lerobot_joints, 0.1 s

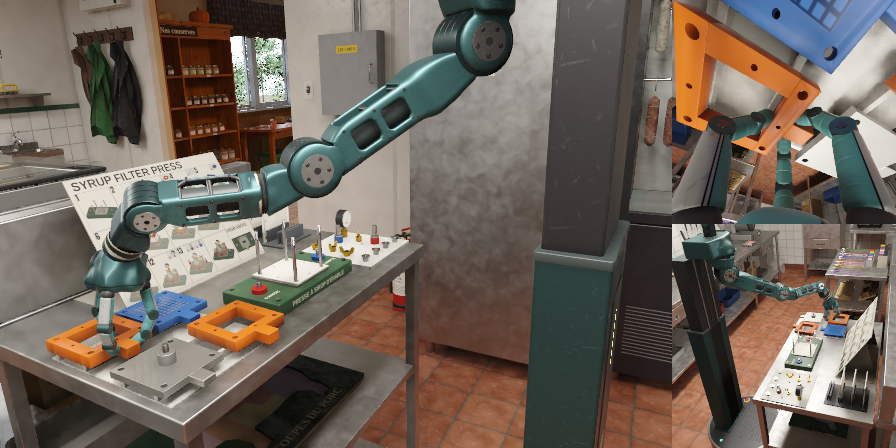R joints -49 52 37 -28 -58 -121, 508 457 28, 0 15 -99, -100 -3 0, 26, tips 0 -22 152, 19 11 152, -18 11 152. Torso joints 731. Base. Camera -231 902 435, 53 -80 -27, -84 -54 -4
{"j1.pos": -49.4, "j2.pos": 51.9, "j3.pos": 37.4, "j4.pos": -27.9, "j5.pos": -58.1, "j6.pos": -120.5, "grip.pos": 18, "thumb_x.pos": 0.0, "thumb_y.pos": -21.8, "thumb_z.pos": 152.3, "index_x.pos": 18.6, "index_y.pos": 10.7, "index_z.pos": 152.1, "middle_x.pos": -18.3, "middle_y.pos": 10.6, "middle_z.pos": 152.1, "t1.pos": 731.1, "forward.pos": 0.0, "left.pos": 0.0, "turn_left.pos": 0.0}

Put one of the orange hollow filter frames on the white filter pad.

{"j1.pos": -49.4, "j2.pos": 51.9, "j3.pos": 37.3, "j4.pos": -27.9, "j5.pos": -58.0, "j6.pos": -120.5, "grip.pos": 8, "thumb_x.pos": 0.0, "thumb_y.pos": 10.0, "thumb_z.pos": 133.0, "index_x.pos": -18.4, "index_y.pos": -11.0, "index_z.pos": 122.8, "middle_x.pos": 17.9, "middle_y.pos": -9.9, "middle_z.pos": 123.7, "t1.pos": 733.4, "forward.pos": 0.0, "left.pos": 0.0, "turn_left.pos": 0.0}
